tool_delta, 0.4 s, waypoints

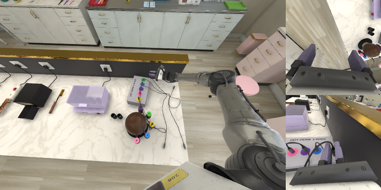R 70 642 514, -92 21 34, 29 -27 92, 13. L -484 341 -142, 0 100 0, 63 0 78, 94. Base. Head -26 64. Camera 821, 0 90 44, 100 0 0

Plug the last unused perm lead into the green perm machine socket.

R484477557516515529487 L500500500 B500500500
